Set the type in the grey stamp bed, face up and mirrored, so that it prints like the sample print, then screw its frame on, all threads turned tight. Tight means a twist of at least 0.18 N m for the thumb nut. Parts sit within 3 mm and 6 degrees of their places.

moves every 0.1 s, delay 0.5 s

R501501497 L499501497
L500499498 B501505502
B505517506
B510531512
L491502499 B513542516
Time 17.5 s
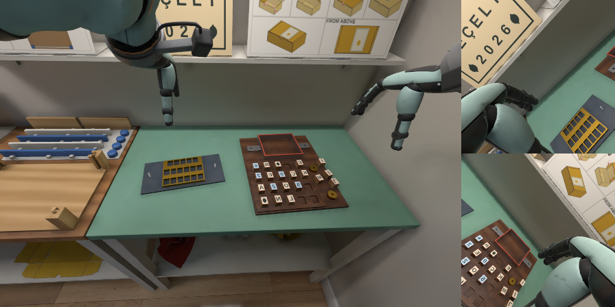C544 R565546317501600499488501599081t513490603i518589604m503590605e628528253 L475545328499600500513500401080t513510603i518411604m503410605e409510272

R491499500 B514548518
B514547518
R503499496 B511538515
B507524509
hold
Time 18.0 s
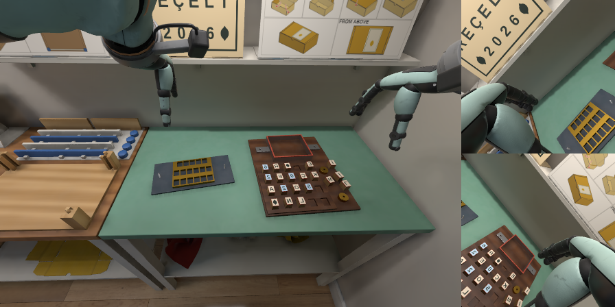C544 R564546317500600499488501599081t513490603i518589604m503590605e627528253 L473544329499600500513500401080t513510603i518411604m503410605e409511272

R513502496
hold
hold
hold
hold
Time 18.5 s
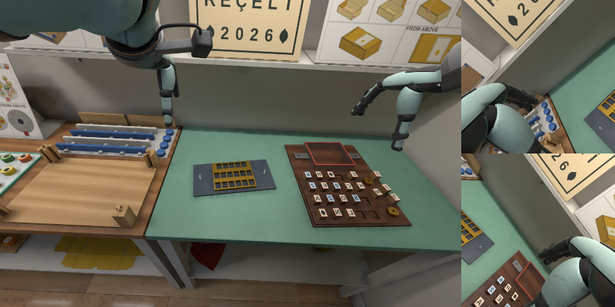C544 R565545317502600499488501599081t513490603i518589604m503590605e631528252 L476545328500600500513500401080t513510603i518411604m503410605e413510271

hold
hold
hold
hold
R500501498 L498501498
